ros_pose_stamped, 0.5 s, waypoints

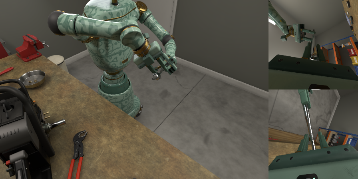R 624 -253 1117, 46 39 -80, 60 53 60, 33. L 586 -154 1067, 35 -85 40, 81 5 -59, 18. Camera 922 -755 1537, -49 55 -68, 75 66 -2
right_pose: {position: {x: 0.6244, y: -0.2533, z: 1.1172}, orientation: {x: 0.391, y: 0.863, z: 0.288, w: 0.136}}
right_gripper: {position: 0.0329}
left_pose: {position: {x: 0.5860, y: -0.1542, z: 1.0674}, orientation: {x: 0.133, y: 0.532, z: -0.675, w: 0.494}}
left_gripper: {position: 0.0178}

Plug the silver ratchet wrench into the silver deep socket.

right_pose: {position: {x: 0.6251, y: -0.2515, z: 1.1159}, orientation: {x: 0.412, y: 0.863, z: 0.260, w: 0.131}}
right_gripper: {position: 0.0000}
left_pose: {position: {x: 0.5864, y: -0.1536, z: 1.0681}, orientation: {x: 0.220, y: 0.501, z: -0.585, w: 0.598}}
left_gripper: {position: 0.0000}
